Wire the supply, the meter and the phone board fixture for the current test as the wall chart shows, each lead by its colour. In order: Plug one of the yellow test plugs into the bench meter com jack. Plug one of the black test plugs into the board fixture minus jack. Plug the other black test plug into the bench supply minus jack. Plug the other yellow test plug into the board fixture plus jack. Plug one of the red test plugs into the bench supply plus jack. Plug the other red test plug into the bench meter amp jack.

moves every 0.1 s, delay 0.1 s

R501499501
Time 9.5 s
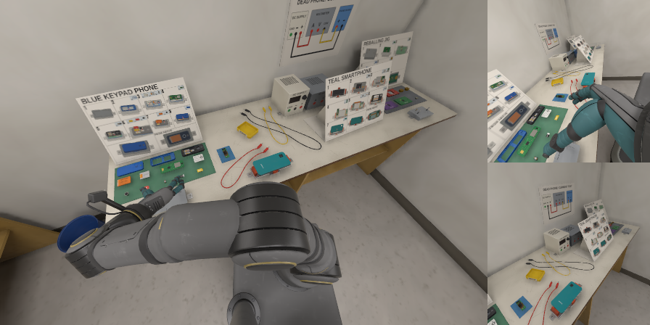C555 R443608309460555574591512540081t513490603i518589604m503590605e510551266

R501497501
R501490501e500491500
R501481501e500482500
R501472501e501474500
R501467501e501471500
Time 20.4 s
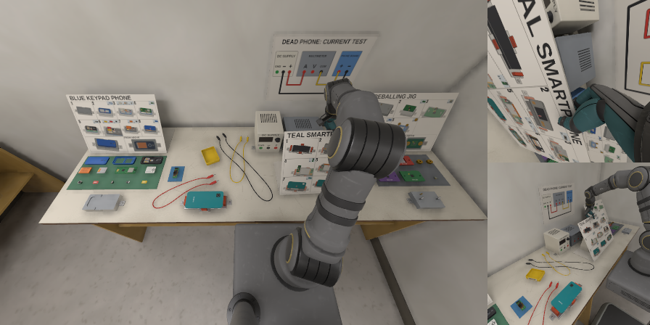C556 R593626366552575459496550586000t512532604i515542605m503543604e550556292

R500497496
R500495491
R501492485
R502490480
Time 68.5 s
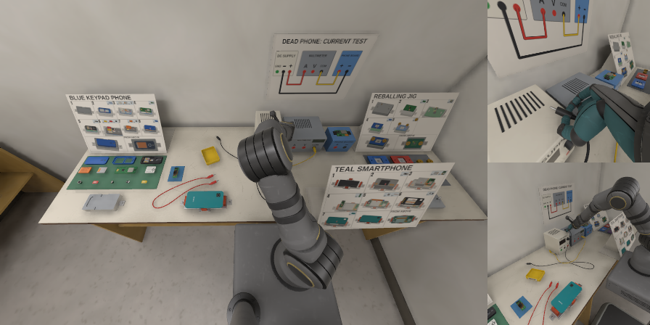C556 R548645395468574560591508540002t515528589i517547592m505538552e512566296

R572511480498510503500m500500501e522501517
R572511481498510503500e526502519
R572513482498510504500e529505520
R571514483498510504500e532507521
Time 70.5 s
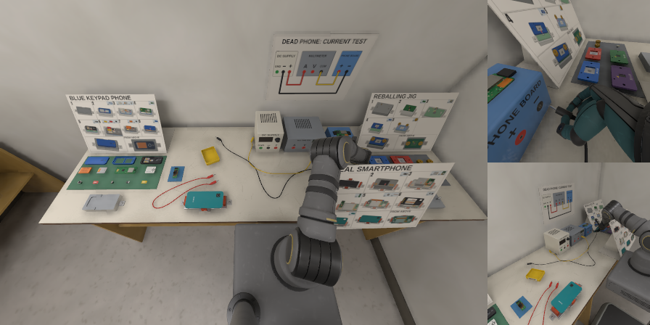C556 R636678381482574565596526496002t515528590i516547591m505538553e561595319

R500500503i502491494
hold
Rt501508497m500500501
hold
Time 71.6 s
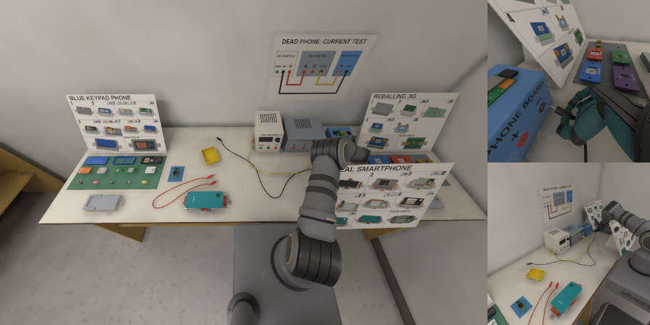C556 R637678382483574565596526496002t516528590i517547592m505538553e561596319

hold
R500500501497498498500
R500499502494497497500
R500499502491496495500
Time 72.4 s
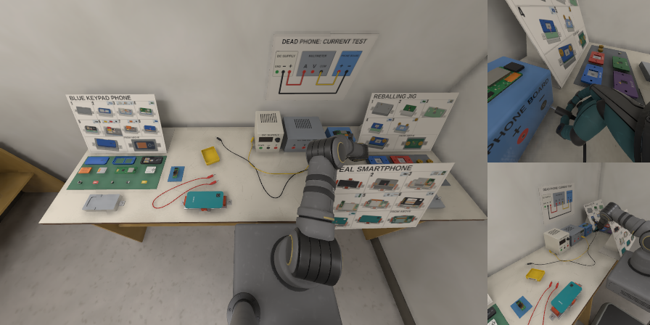C556 R636679383484581556598521498002t516528590i517547592m505538553e559598320

R499500502495498498500
hold
hold
hold
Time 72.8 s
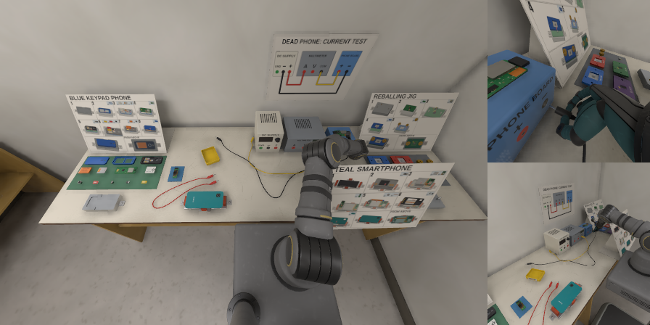C556 R636679383485585550598518500002t516528590i517547592m505538553e557600321

hold
hold
R501499502500499499500
R501498504
R501498506
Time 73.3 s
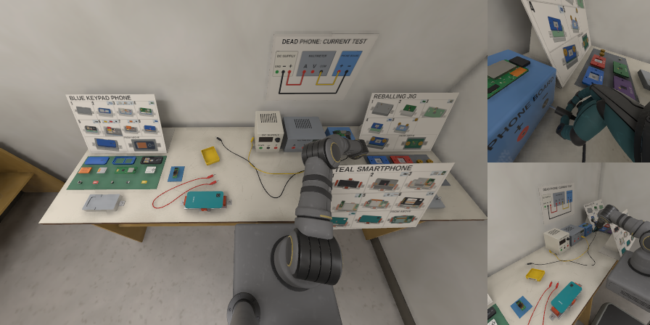C556 R636679383485586550598517500002t516528590i517547592m505538553e557600321

R500499507
R500500507
R500500506
R500499505
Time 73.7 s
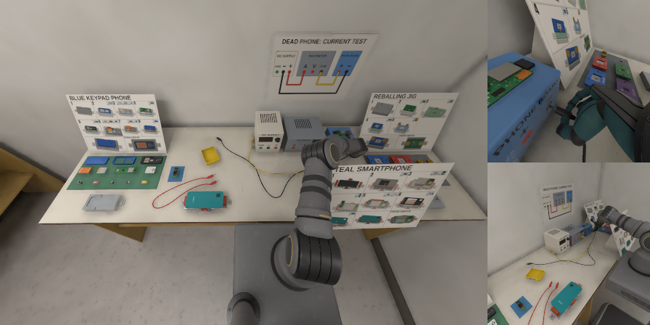C556 R637679385485586549599517501002t516528590i517547592m505538553e557602322

R500499503
hold
Rt502509496i501490493
Rt502512495i501488492
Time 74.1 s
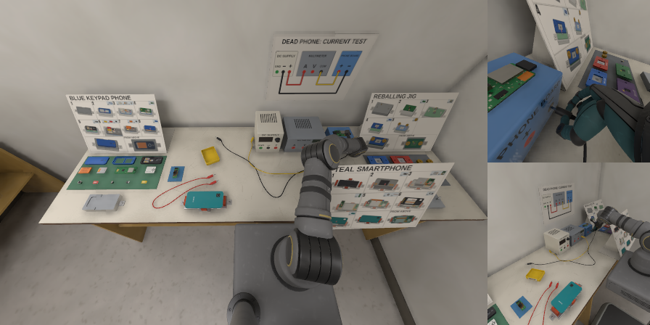C556 R637678386485586549599517501002t516528590i517547592m505538553e557603322

Rt502511495
Rt502508497i502491495
Rt502509496i502490493
Rt502511495i502488492
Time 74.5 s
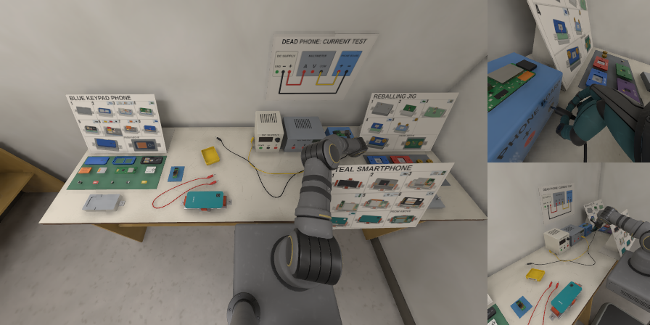C556 R637679386485586550599517501002t516528590i517547592m505538553e557603322

R500500501t502515493i502485489
R500500503500502500500t502511495i503489493m500500499
R500501505500504500500t501508497i502492495
R499500507499506500500t502509496i502491494
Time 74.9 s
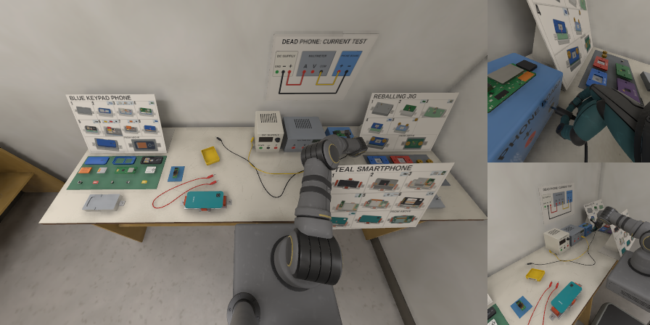C556 R637679386485586550599517500002t516528590i516547591m505538552e557603322

R498500508499508500500t502511495i502489492
R497500509499508500500t503513494i502486490m500500501
R497500509499507500500t503515492i502484488
R497499509t504517491i503483487
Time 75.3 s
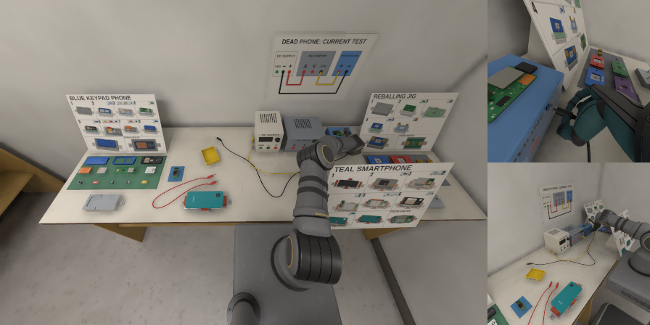C556 R637679388489586550598517492002t514528590i516547591m505538552e555606323

R498500509t505519489i504482486
R499500509500501500500t505519490i504482487
hold
R500500505500498500500
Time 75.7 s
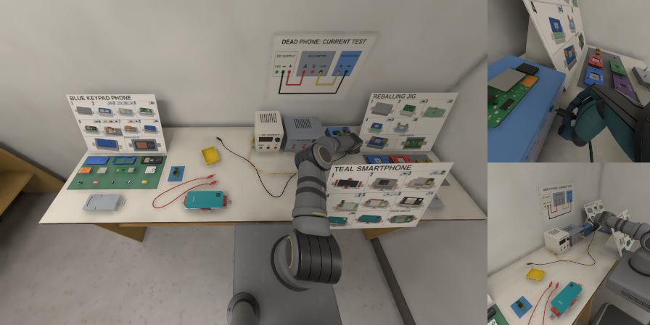C556 R636679389491586550598517489001t513529589i516547591m505538553e555609324

R500500502500496500500
R501500501
R500500500
R500500501
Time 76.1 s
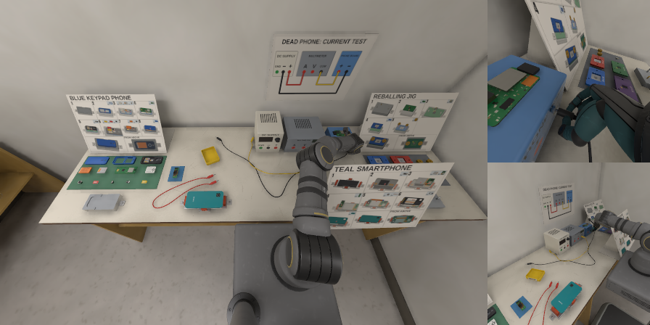C556 R637679389489586549598517492002t513529590i516547591m505538553e555608323

R500500503
hold
hold
hold
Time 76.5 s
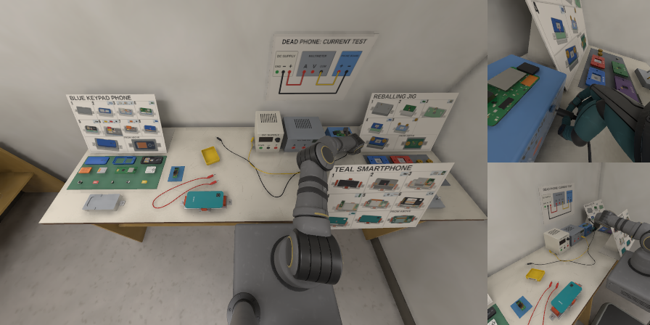C556 R637679389489586549598517492002t513528590i516547591m505538553e556608323

hold
R498500503500503500500t506519489
R498499503500505501500
R497499505499506503500
R498500507499505506500
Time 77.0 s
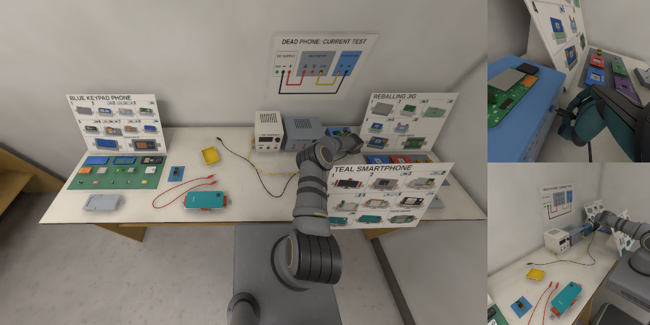C556 R637679389490586550598517490002t513528590i516547591m505538553e555608323

R498500509499503509500
R499500510500502510500
R499500510500501511500
R499500506500500510500
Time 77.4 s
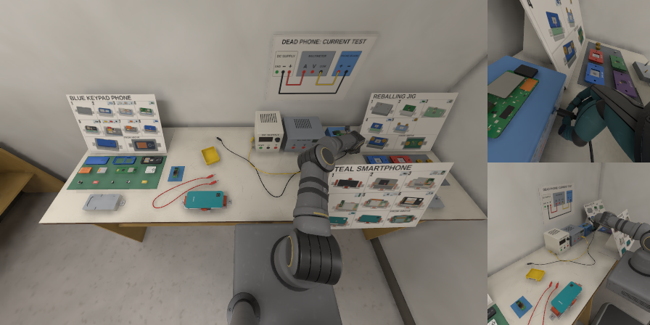C556 R636679390486586549596524486001t513529589i516547591m505538553e558610323

R500499503500499508500
R500499500501497505500
R500499499t508519489
R500500498
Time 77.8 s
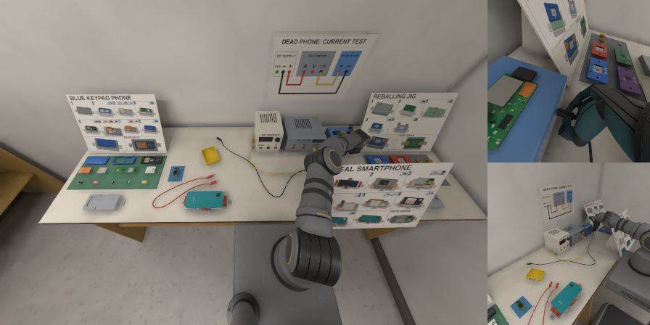C556 R636679390478584549593533486001t512529590i516547591m505538553e562610321

R500499500
R500499502
hold
hold
hold
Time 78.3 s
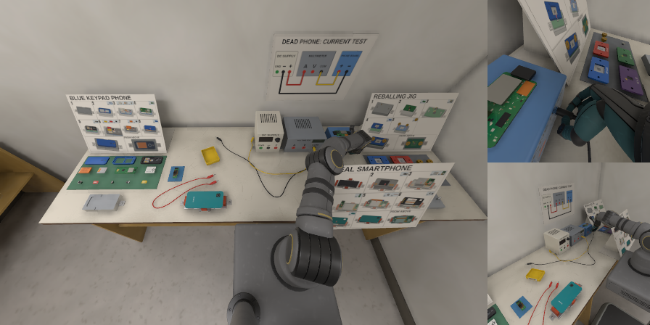C556 R636679389476584550593534488002t514528590i516547591m505538553e563609321

hold
Rt504511495i502490495
Rt501500500i500499500
Rt500499500i500501500
Rt500498500i500501500
Rt500498500i500502499
Rt500497500i500502500
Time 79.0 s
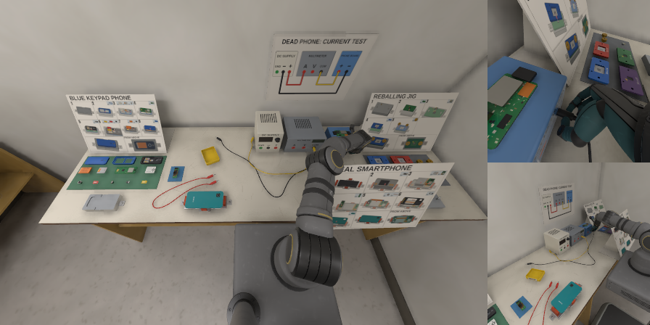C556 R636679390476583550593534488004t514526590i515548591m505538553e563609321

Rt500497500i500503500
Rt500499500i500502500
Rt501501500i500503500m500499502
Rm500499505
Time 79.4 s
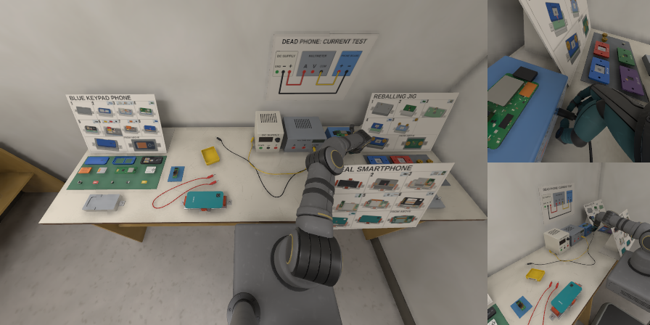C556 R636679390476583550593534488009t514523590i515551591m505538553e563609321

hold
Ri499501500m500500505
Rm500500505
hold
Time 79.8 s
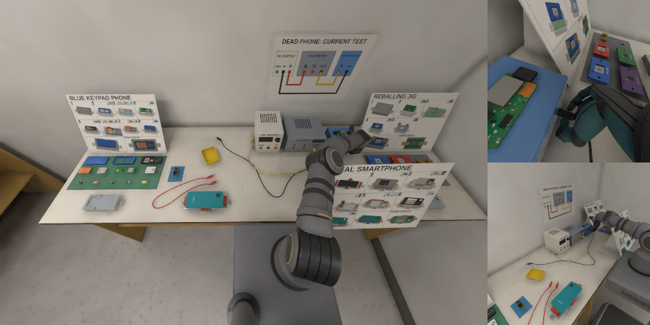C556 R636679390476584550593534488008t514525590i515553591m505537558e563609321

hold
R501496498t499495500i499505500m500500502
R501490495
R498477490501499499500e486480503
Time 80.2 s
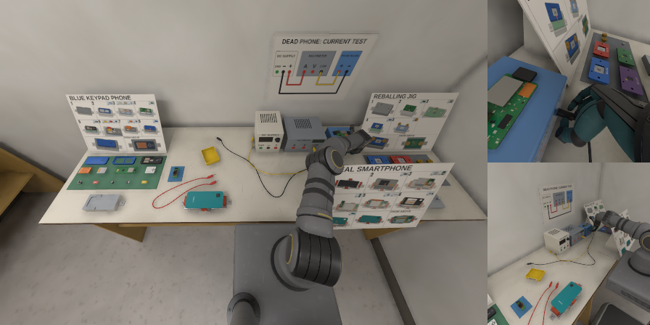C556 R636679389476584550593534488011t514523590i514556591m505537562e563609321

R491464486502497499500
R476457487504494498500
R460456492505491498500
R445461499506489498500
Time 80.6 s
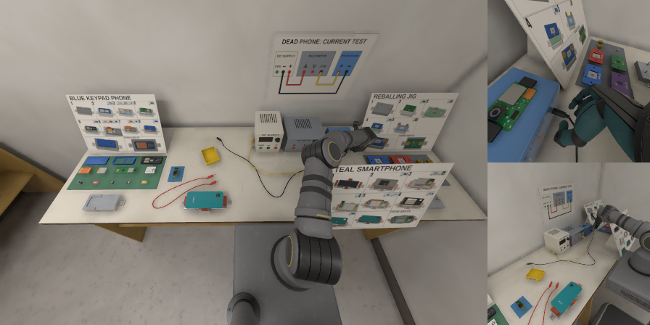C556 R633668386476582551594533492015t514520590i514559591m505537563e557601321

R436466504506488498500
R432472507505488498500e455458485
R430476508505488497500e456463482
R429479510505488497500e459468480
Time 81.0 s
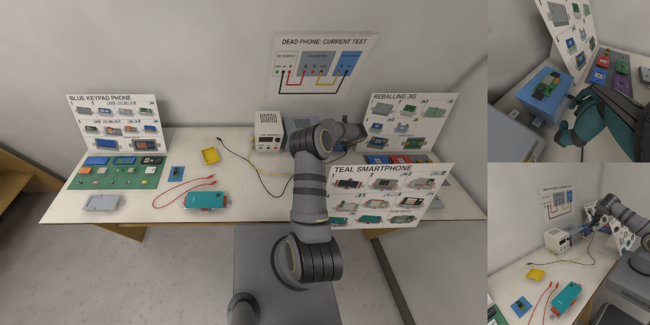C556 R614657387472580553595530506015t514520590i514559591m505537563e544584318

R428480510505488497500e462470478
R428482510504489498500
R428483510504489498500
R428485511504489498500
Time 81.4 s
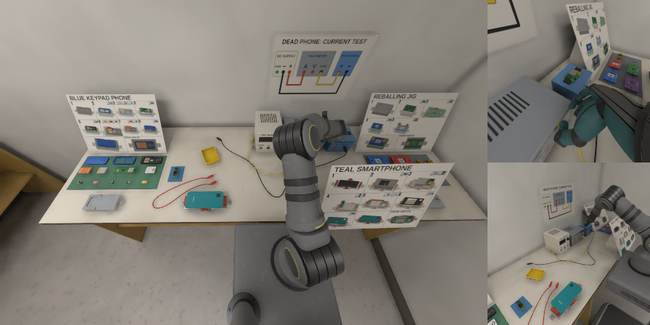C556 R592651390468578554595526519015t514520590i514559591m505537563e531575312

R428486511505489498500
R428487511505489498500e475485476
R428487511505489498500
R427488511505490498500
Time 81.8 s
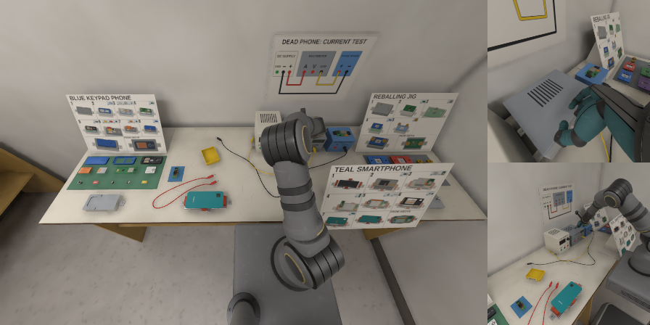C556 R569647394464576554592522531015t514520590i514559591m505537563e523568304

R427490511505490498500
R427491511505489498500
R427493511505489498500
R427495512506489498500e482501488
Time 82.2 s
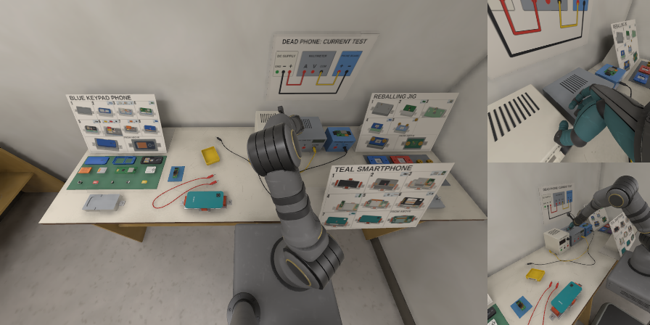C556 R546644397460574554589518542015t514520590i514559591m505537563e516566298

R428497512506489498500e483503491
R434500511506490498500e490503495
R442503509504491499500e510497502
R447505508504491499500e522493508
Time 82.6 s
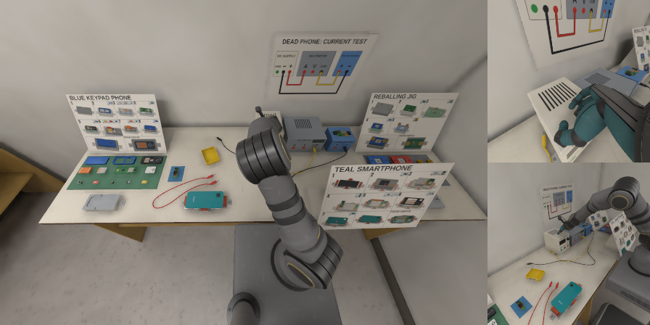C556 R524643401455572553584513553015t514520590i514559591m505537563e511566295

R445506510505490500500
R439509511506489500500
R434514513508488500500
R433523512508487500500
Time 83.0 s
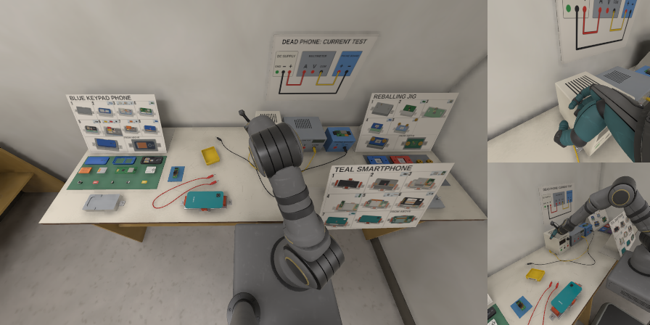C556 R507646404451570552578509562015t514520590i514559591m505537563e516566298

R437533511507487500500
R443543511507488501500
R452552510506489501500
R460558509506490501500
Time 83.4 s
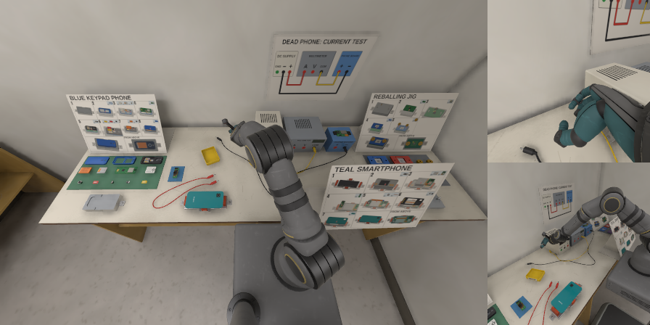C556 R487656407445566550569503572015t514520590i514559591m505537563e515574305

R468558509505492501500
R474554509504494501500
R481543509
R486531508
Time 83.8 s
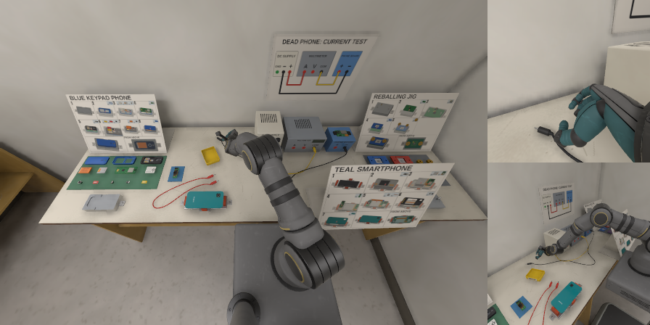C556 R476673410440563549563500578015t514520590i514559591m505537563e513589314

R491519506
R494511504
hold
R499502501
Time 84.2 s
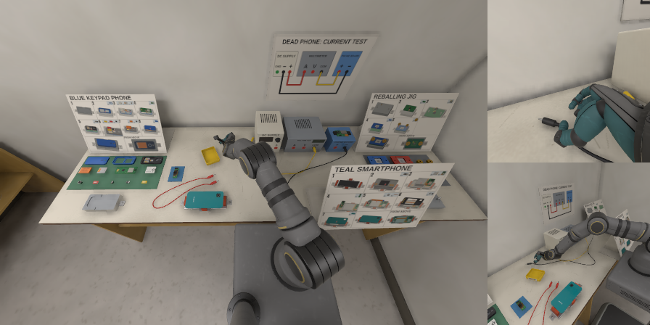C556 R473680412439563548562500578015t514520590i514559591m505537563e511598316

R500501501
hold
hold
hold
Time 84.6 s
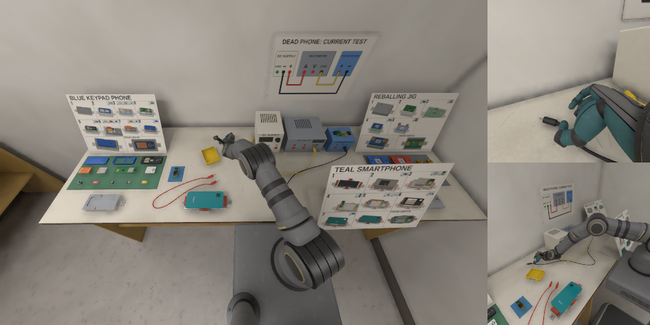C556 R472680412439563548562500578015t514520590i514559591m505537563e511600316

hold
hold
hold
R502499500
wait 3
R497500503
R492501506500501500500
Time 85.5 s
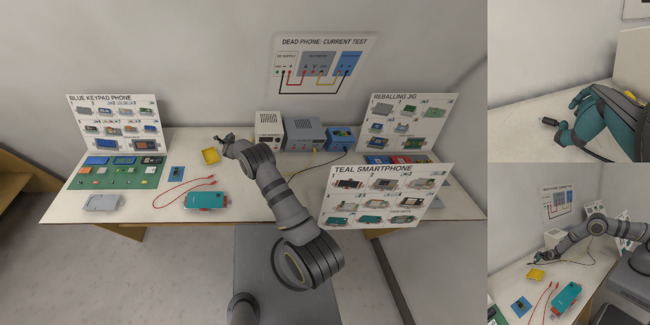C556 R473680412439563548562500578015t514520590i514559591m505537563e511600316

R486505511
R482508513500502500500
R484514511
R488516507500502501500
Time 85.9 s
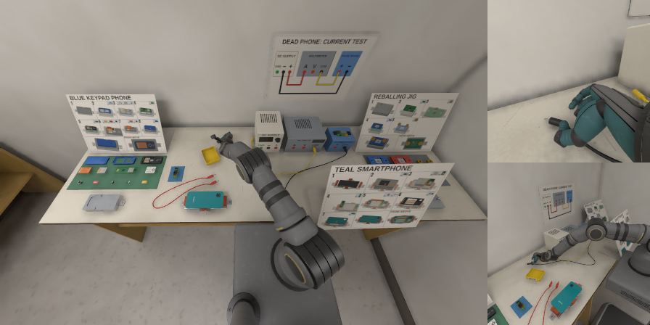C556 R469682416440563549563500577015t514520590i514559591m505537563e508605316

R494515504
R498511502
R499506501500500500500
R500502500
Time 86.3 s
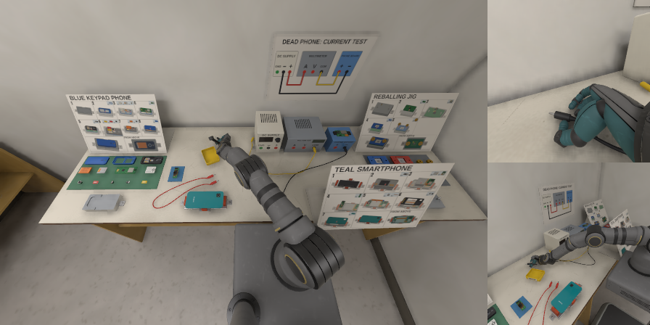C556 R466687417440563550564500577015t514520590i514559591m505537563e507613315

hold
hold
hold
Rt500502500i500498500
